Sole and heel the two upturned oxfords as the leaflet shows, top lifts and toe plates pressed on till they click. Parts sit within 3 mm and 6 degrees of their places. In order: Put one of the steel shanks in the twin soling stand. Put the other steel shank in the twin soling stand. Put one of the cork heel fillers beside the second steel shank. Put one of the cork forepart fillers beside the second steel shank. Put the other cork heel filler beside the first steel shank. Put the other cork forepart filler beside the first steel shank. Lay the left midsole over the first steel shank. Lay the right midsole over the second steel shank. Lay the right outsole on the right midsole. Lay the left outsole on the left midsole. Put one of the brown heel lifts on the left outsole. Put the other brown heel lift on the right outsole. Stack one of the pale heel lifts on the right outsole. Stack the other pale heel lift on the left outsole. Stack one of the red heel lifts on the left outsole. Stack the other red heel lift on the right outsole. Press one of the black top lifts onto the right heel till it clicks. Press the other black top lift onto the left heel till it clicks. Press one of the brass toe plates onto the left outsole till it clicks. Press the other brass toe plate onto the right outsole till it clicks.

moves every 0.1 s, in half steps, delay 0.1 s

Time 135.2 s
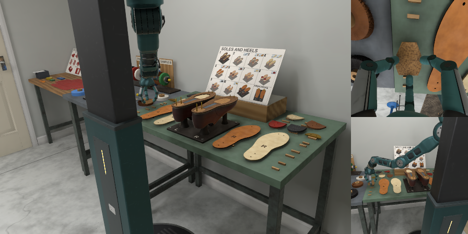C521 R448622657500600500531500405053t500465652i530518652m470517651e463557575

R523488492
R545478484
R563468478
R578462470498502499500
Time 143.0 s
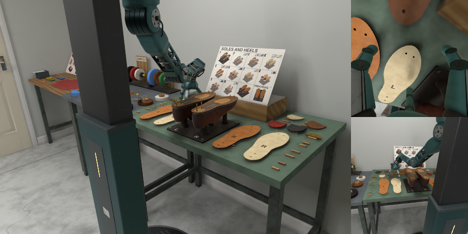C521 R509623629499600499565500424148t500416652i573542652m427542652e488562554

R497496497 B448500499
B457500499
B472500500
hold
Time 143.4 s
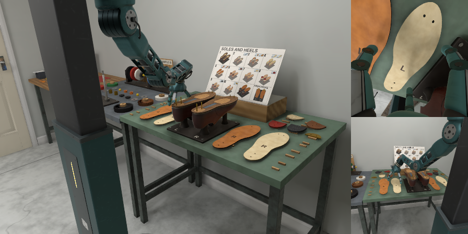C521 R493622614500600499565499424148t500416652i573542652m427542652e475562542

hold
hold
hold
hold
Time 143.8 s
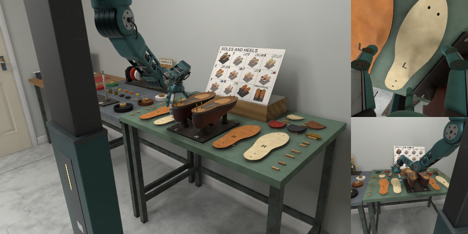C521 R494623614500600499565499424148t500416652i573542652m427542652e475562542

hold
hold
hold
R504504501
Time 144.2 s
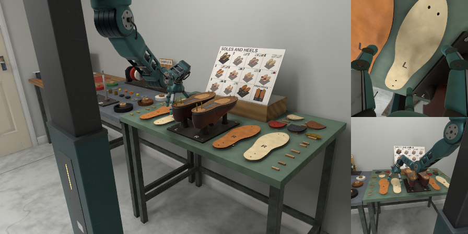C521 R493622613500600499565499424148t500416652i573542652m427542652e475562542

R509510492
R514518481502498501500
R517534478
R514548483
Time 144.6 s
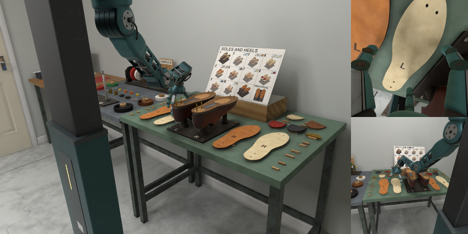C521 R495625611500600500565500424148t500416652i573542652m427542652e476563540

R509544492501500498500
R502530499
R500514500
hold
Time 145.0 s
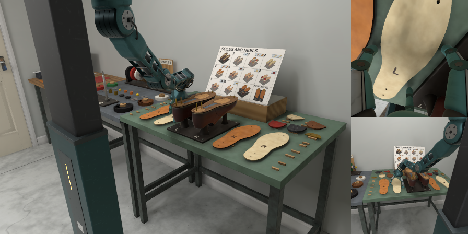C521 R497633610500600500565500424148t500416652i573542652m427542652e477563540

hold
R500500500
R502502501499500502500
hold
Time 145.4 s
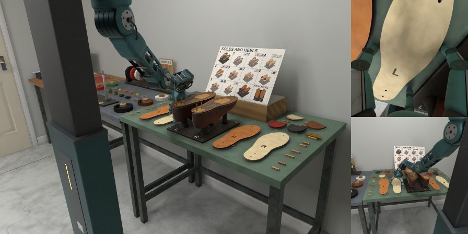C521 R497633610500600500565500424148t500416652i573542652m427542652e477563540

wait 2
Rt500503500i497498500m503498500
Rt500505500i495497500m505497500
Rt500505500
Rt500504500i496497500m504498500
Rt500503500i496497500m504498500
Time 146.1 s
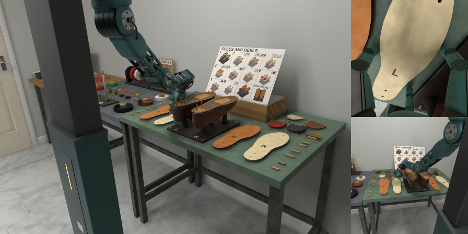C521 R497633610500600500565500424137t500423653i566538652m434538653e477562540

Rt500503500i495497500m504498500
Rt500503500i496498500m504498500
Rt500498500i501500500m504498500
Ri501500500m504498500
R500500500m504498500
Rm504498500
Rm504498500
Rm504498500
Rm504498500
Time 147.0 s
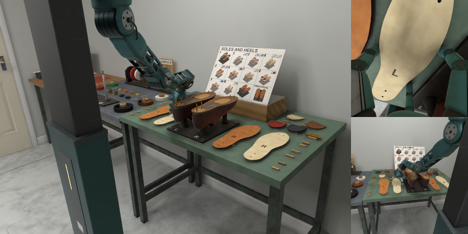C521 R497634610500600500565500424130t500421652i565538652m443533652e477562540

Rm504498500
Rm504497500
Rm504497500
Rm504497500
Rm504497500
Rm504497500
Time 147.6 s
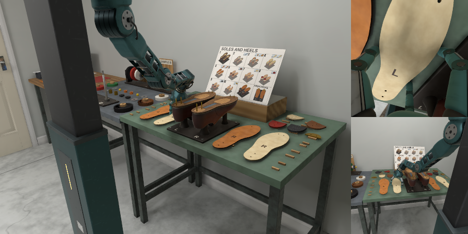C521 R497634610500600500565500424125t500421653i565537652m450529652e477562540

Rm504497500
Rm504497500
Rm504497500
Rt500508500i496498501m502499500
Rt500511501i492496502m505497500
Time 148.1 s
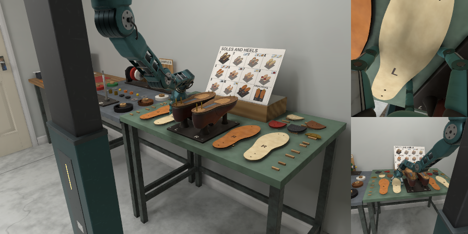C521 R497634610500600500565500424122t500421652i565537652m453527652e477562540

Rm505497500
Rt500509501i492495501m508496499
hold
hold
Ri493497501m506497500
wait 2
R500494500
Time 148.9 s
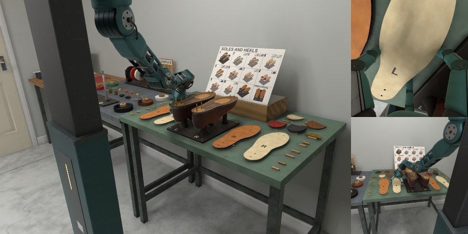C521 R497634610500600500565500424116t500424652i562536653m455526652e477562540

R500484500
R500470500
R500458500
R499458498i493498501
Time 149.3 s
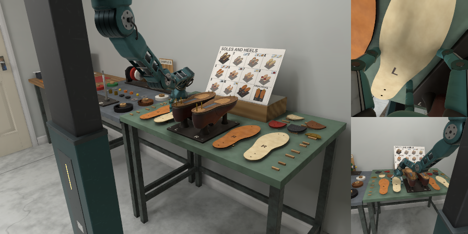C521 R497628610500600500565500424116t500424652i562536653m455526652e477563539

R499466498i493498501
R500480500i493498501
Ri493498501
Ri493498501
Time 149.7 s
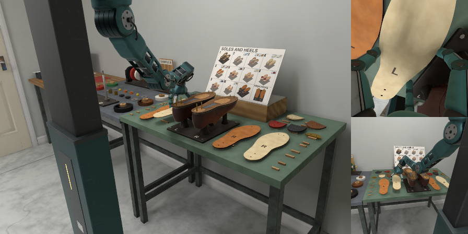C521 R497623610500600500565500424116t500424652i562536653m455526652e476564539

Ri493498501
R500498500i493498501
R500488500i493498501e500490500
R500472500i493498501e500474500
R500458500i493498501e501462498
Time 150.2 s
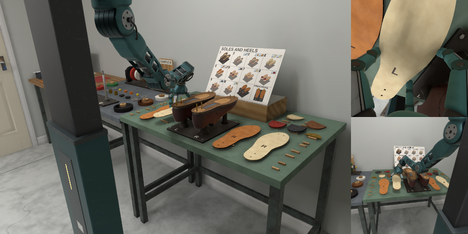C521 R497622610500600500565500424116t500424652i562536653m455526652e476561539

R500452500i493498501e501458498
R498454499i493498501e501458498
R500466500i493498501m506497500e500458500
R500484500i493498501m506497500e500476500
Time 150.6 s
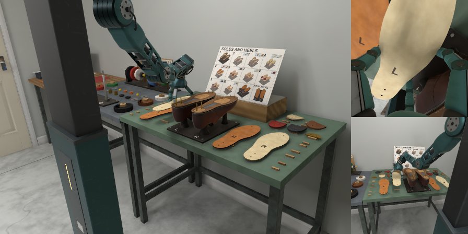C521 R497612610500600500565500424116t500424652i562536652m455526652e476553539

Ri493499501m506497499e501494498
Ri493499501m506497499
Ri493499501m506497499
Ri493499501m505498500
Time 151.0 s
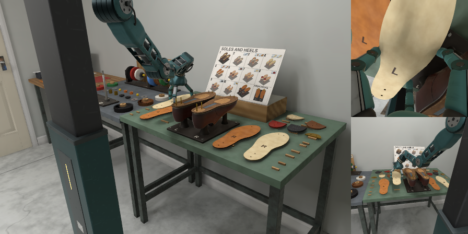C521 R497611610500600500565500424116t500424652i562536652m456526652e476552539

R501496498i493499501m505498500
R499484498i493499501m505498500
R500468494i493499501m506497499
R499438489i493499501
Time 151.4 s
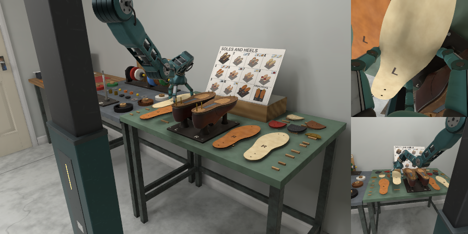C521 R497609609500600500565500424116t500425652i562536652m455526653e476552539

R499414483i493499501m506497499
R497410476i493499501m505498500
R498424472499498502500i493499501m505498500
R497454470i493499501m505498500
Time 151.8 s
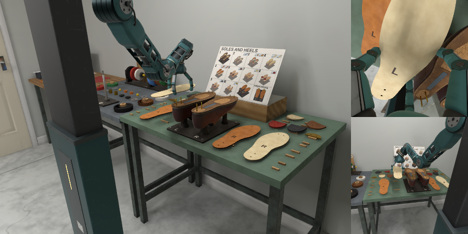C521 R496591605499600500566500425116t500425652i562536652m455526652e476553537

R499482470i493499501m506497500
R498498479498500499500i493499501m507497499
Ri493499501m506497499
Ri493499501m506498499
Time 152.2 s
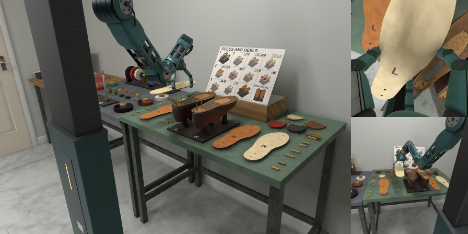C521 R496589600499600500566500425116t500424652i562536652m456526652e476555535

Ri493499501m505498500
Ri493499501m505498500
R508498494i493499501m506498500
R521498486i493499501m507497500
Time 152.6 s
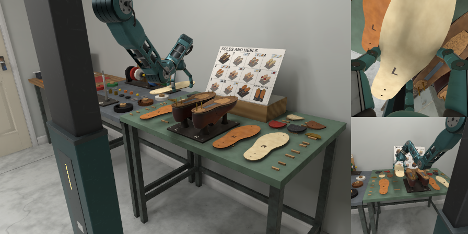C521 R496589600500600499566500425116t500425652i562536652m455526652e476555535

R542498471i493499501m506498500
R562500461500498500500i493499501m506498499
R578500451i493499501m506498499
R585500447i493499501m506498499
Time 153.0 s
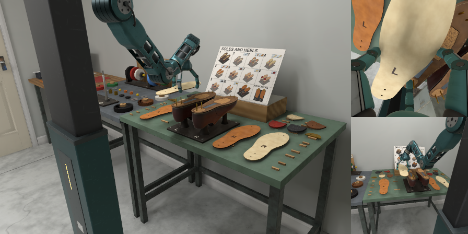C521 R506589594500600499567500425116t500424652i562536652m455526652e480555532

R579504449i493498501m506498500
R563508459i493498501m506498500
R540510472i493498501m506498500
R521510487i493498501m506498499
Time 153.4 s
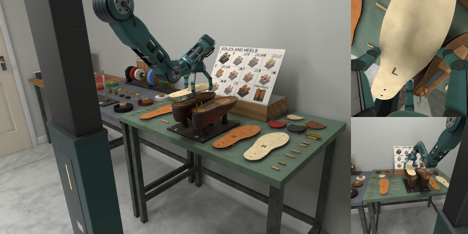C521 R521590584499600500567500425116t500425652i562536652m455526652e488554528

R507508496i493498501m506498499
Ri493498501m506498499
Ri493498501m506498500
Ri493498501m506498500
Ri493498501m506498500
R498502499i493498501m506498500
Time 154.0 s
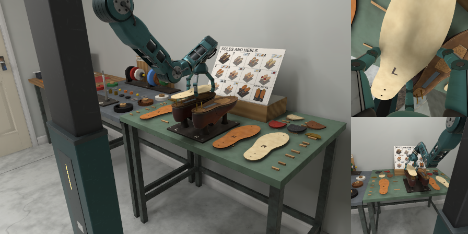C521 R523591583500600499567500425116t500425652i562536652m455526652e489553527

R498508499i493498501m506498500
R500512500i493498501m506498499
R500516500i493498501m506498499
R500526500i493498501m506498500
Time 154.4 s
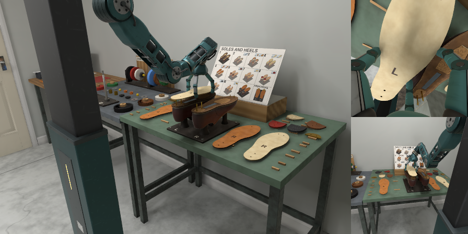C521 R523594583500600499567500425116t500424652i562536652m456526652e489554526

R499534498i493498501m506498500
R499532498i493498501m506498500
R499526498i493498501m506498499
R500514500i493498501m506498499
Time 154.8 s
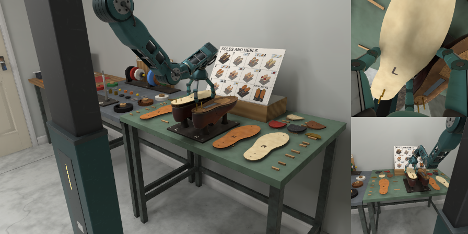C521 R523600583499600499567500425115t500425652i562536652m456525652e488555526

Ri493498501m505499499
Ri493498501m505499500
Ri493498501m505499500
Rt500507501i495499501m505499500
Rt500503501i498500501m502499500
Rt500499500i501500500m500500499
Rt500499500i501501500m499501500
Rt500498500i501501500m498501500
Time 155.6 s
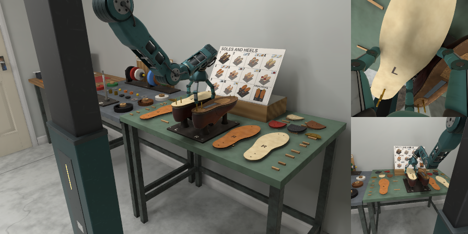C521 R523601583500600499567500425119t500423652i563537652m455526652e487555525

R500500500t500498500i502501500m498501500
Rt500496500i505503500m494503500
Rt500495500i509505500m485508500
Rt500493500m477513500
R500500500t500496501m478513500
Rt500499501
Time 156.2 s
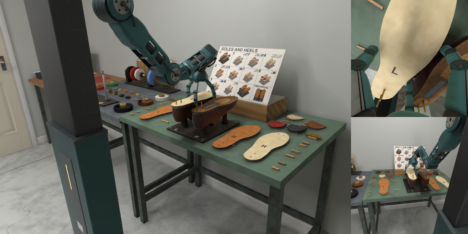C521 R523601583500600499567500425145t500415652i573542652m437536653e488555525

hold
hold
Rt500501500
R500498500
R502488499
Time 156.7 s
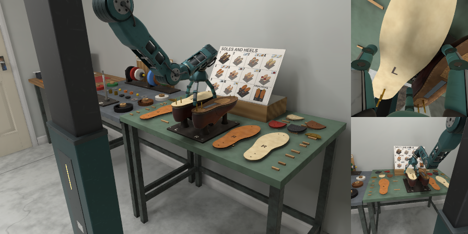C521 R523601583500600499567500425148t500415652i573542652m427542652e488555525

R508476494500504500500
R529472475500512500500
R553472456500520500500
R571482438500526500500
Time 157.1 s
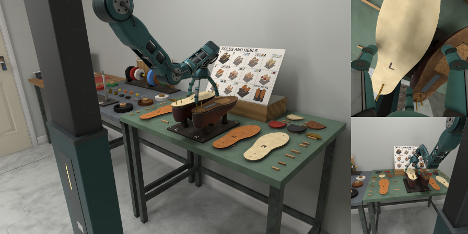C521 R528595578500600499560500420148t500416652i573542652m427542652e490555523

R579492426500530500500
R580500418500532500500
R576500417498532499500
R571500413498532499500
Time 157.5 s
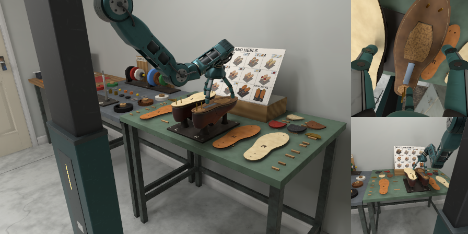C521 R545595561499600500541500409148t500416652i573542652m427542652e497554515

R566500409501532498500
R560504406501532498500
R557510404498532499500
R551520403498532499500
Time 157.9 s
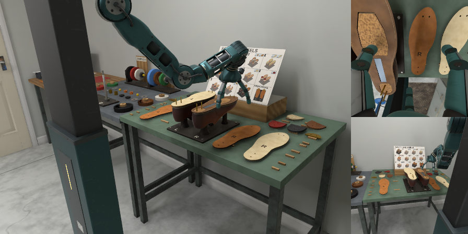C521 R557595544500600500521500402148t500416652i573542652m427542652e500554507

R546532403500530500500
R538546405500528500500
R533554407499528498500
R528562410499526498500
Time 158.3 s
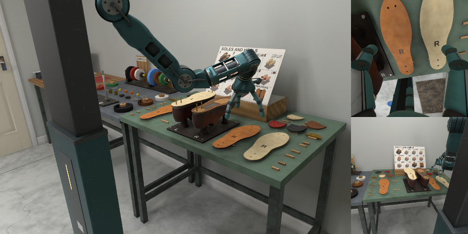C521 R567604521499600500497500400148t500416652i573542652m427542652e501556495

R525566413500526500500
R518566420500524500500
R515562429499520498500
R509548450499514498500
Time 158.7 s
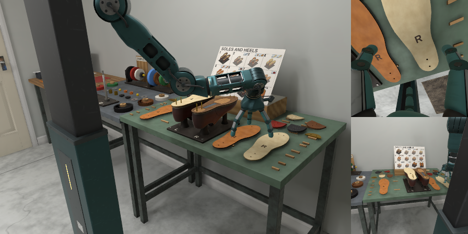C521 R570617506499600500481500402148t500416652i573542652m427542652e502556489

R505530470501508498500
R502514486500504500500
hold
hold
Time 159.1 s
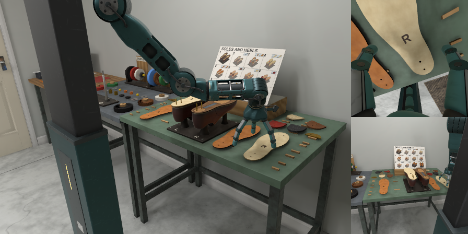C521 R571622500500600500476500403148t500416652i573542652m427542652e502555485

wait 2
B501500500
B508500500
B523500500
B539500501
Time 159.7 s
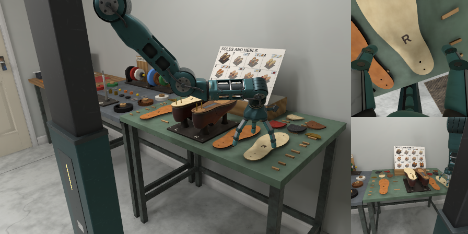C521 R572622500500600500476500403148t500416652i573542652m427542652e503555486

B548500501
B550500501
B544500501
B531500501
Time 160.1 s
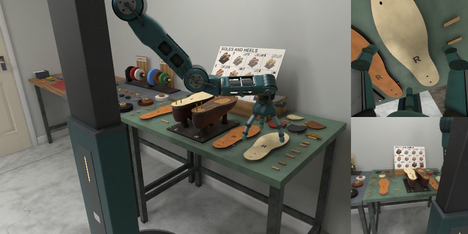C521 R588623515499600500476500403148t500416652i573542652m427542652e520555502

B513500500
hold
hold
hold
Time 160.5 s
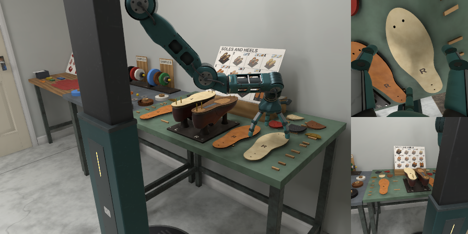C521 R592623519499600500476500403148t500416652i573542652m427542652e522555504

hold
hold
hold
hold
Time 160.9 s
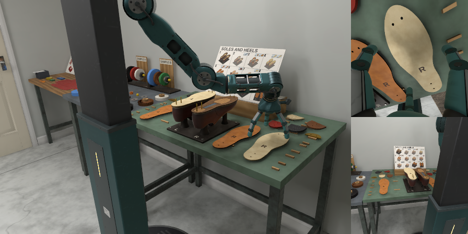C521 R591623519500600500476500403148t500416652i573542652m427542652e522555504

hold
R504512501
R509528505
R511542505
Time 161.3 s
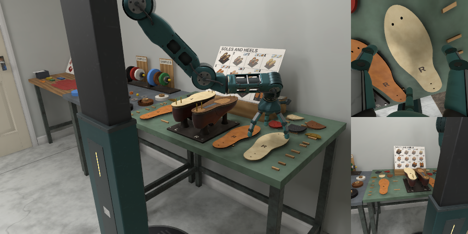C521 R592624519500600500476500403148t500416652i573542652m427542652e524554504

R507548504500502500500
R504540501
R498526499
R498512499
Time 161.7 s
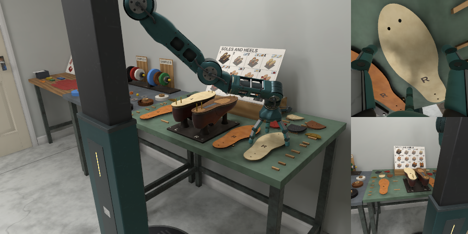C521 R593632519499600500475500403148t500416652i573542652m427542652e527550504

hold
hold
hold
Rt500503500i497498500m503498500
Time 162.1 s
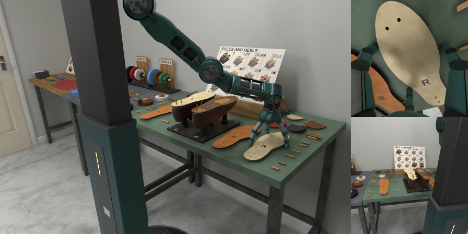C521 R593634519500600500475500403148t500416652i573542652m427542652e528550504

Rt500505500i495497500m505497500
Rt500505500
R500500500t500504500i496498500m504498500
Rt500503500i496498500m504498500
Rt500503500i496498500m504498500
Rt500503500i496498500m501499500
Rt500503500i501500500m499500500
Rt500500501i497498501m504498501
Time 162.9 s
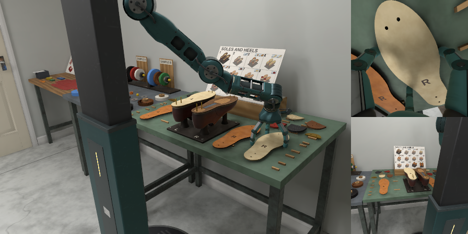C521 R593634519500600500475500403136t500425652i567538652m434538652e528550504

Rt500503501i491495502m510494502
R500498500t500504501i489494502
R500494500t500506501
R500486500m507496501
R500468500
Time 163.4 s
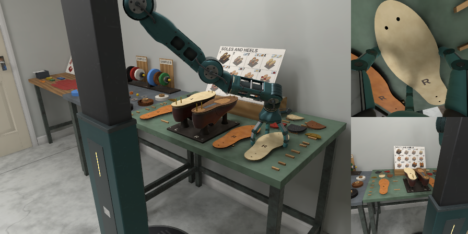C521 R593633519500600500475500403133t500425653i565538652m437537653e527551504

R500456500t500504501
R498458499i491494502
R498466499i491494502
R498482499
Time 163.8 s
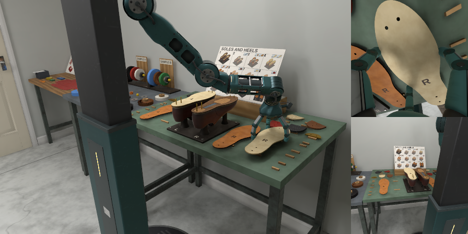C521 R593625519500600500475500403133t500425653i566538652m437536653e524554504

hold
hold
R500498500
hold
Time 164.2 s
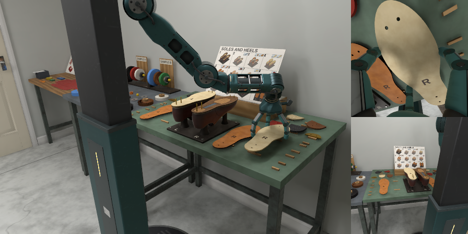C521 R593624519500600500475500403133t500425653i566538652m437536653e524554504

Ri491493502m507497501
R500498500t501504501i491493502m507497501
R496490505i491493502m507497501
R489478509i491493502m507497501
R475462520i491493502m507497501
